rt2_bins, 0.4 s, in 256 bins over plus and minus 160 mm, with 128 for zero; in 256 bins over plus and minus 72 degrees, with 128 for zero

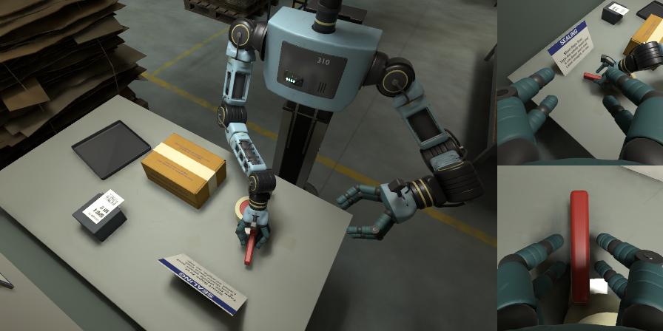R 523 23 45, 49 12 -87, 25 -97 1, 35, tips 18 -25 131, 19 26 131, -19 26 131, -19 -25 131. L 499 242 368, 44 -70 -56, -85 -53 0, 56, tips 19 36 131, 19 -36 131, -19 -36 131, -19 36 131. Base. Camera 861 135 914, -56 -24 -79, -43 90 4

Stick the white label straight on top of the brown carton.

0 117 92 191 128 128 128 174 128 128 128 128 128 128 128 128 128 128 128 128 128 128 128 128 128 128 127 128 128 128 128 128 128 128 128 128 128 128 128 128 128 128
